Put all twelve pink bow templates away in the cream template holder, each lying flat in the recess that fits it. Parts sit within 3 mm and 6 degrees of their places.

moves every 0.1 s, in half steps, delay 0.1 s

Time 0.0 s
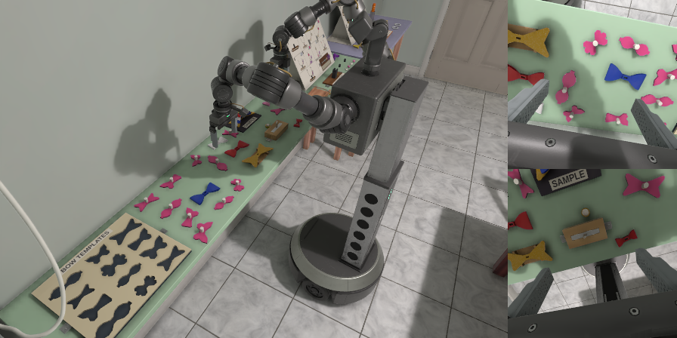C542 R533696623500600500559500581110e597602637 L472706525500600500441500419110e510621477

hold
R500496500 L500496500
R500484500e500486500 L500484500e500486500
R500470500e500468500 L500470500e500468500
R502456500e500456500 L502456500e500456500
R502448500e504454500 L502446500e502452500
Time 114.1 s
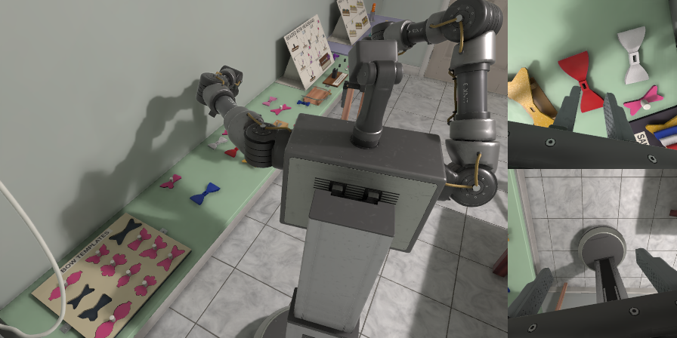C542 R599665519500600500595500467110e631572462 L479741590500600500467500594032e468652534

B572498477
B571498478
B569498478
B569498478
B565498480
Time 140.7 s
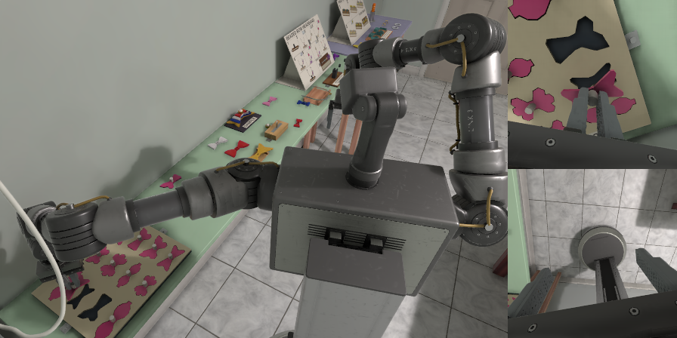C542 R577665481500600500597500477110e614572427 L360745390500600499406500465013e407644364

L496528502
hold
L502502500
hold
hold
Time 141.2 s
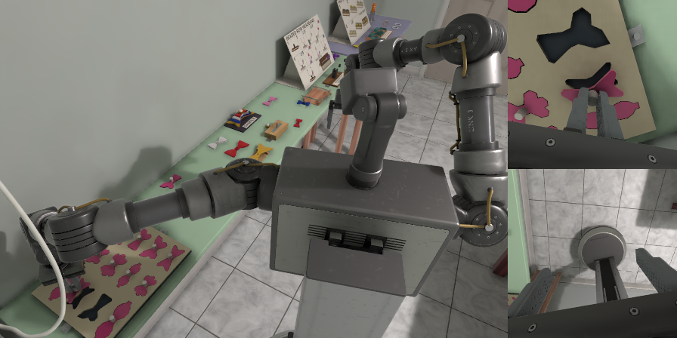C542 R577665481500600500597500477110e614572427 L360748390500600499406500465013e406647365

L500522500
L502540498
L502540500
L500526500
L500516500
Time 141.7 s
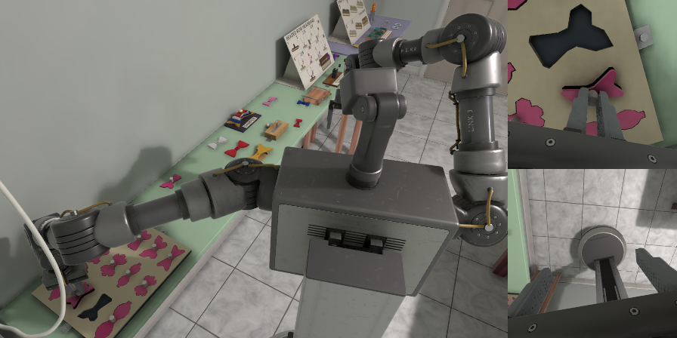C542 R577665481500600500597500477110e614572427 L360756390500600499406500465013e406652366

L502512500
L502510500
L500508500
L500506498
hold
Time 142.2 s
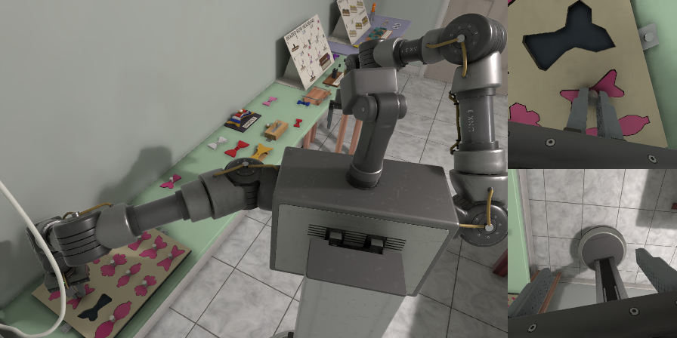C542 R577665481500600500597500477110e614572427 L360758390500600499406500465013e406654367

hold
L502500500500500500519
hold
L500500500
hold
